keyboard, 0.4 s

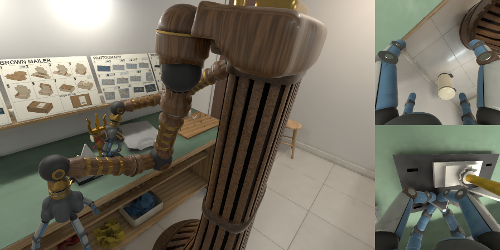R -400 742 1024, -22 96 -19, -97 -22 2, 13, tips 0 -18 173, 15 -2 173, -1 14 172, -15 1 172. L -361 724 516, 0 100 0, 56 0 83, 195, tips 0 110 179, 110 0 179, 0 -110 179, -110 0 179. Base. Camera 791, 4 45 89, 100 -10 0

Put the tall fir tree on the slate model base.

R> d2 r30 w1 z26 thumb 0 -5 3 index 10 1 4 middle 0 9 4 ring -9 0 5
